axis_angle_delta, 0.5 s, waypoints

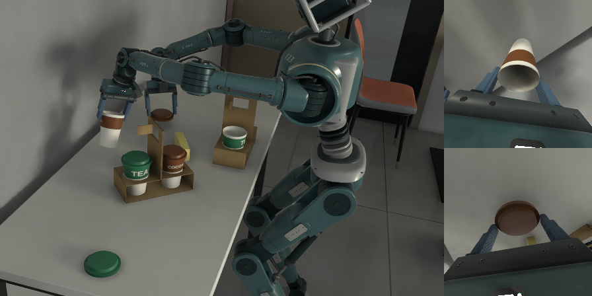R 565 -120 59, -18 27 -95, -85 -53 1, 89. L 653 155 150, 27 4 -96, 75 62 24, 73. Base. Camera 75 1613 900, 13 -87 -48, -98 -19 9

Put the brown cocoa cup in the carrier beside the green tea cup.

right position: 0.0 0.0 0.0; gripper: 8.8
left position: -6.0 -6.3 1.1; rotation: 0.32 0.21 -0.93 38.6; gripper: 6.8
base: 0.0 0.0 0.0
